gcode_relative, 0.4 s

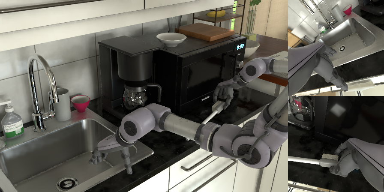R 472 -382 72, 6 25 -97, 93 -38 -4, 18, tips 15 23 124, 22 69 125, 5 44 69, -11 41 62, -27 39 55. L 583 220 74, 0 0 -100, -100 0 0, 96, tips 15 12 123, 26 -105 124, 5 -106 125, -16 -106 122, -40 -102 103. Base. Camera 22 852 725, 52 -74 -43, -82 -58 0

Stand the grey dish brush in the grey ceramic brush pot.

T1 G91 G1 X7.5 Y32.1 Z76.5 A12.3 B-2.8 C0.0 S3.1
T1 M100 (little) -0.2 -0.1 1.1
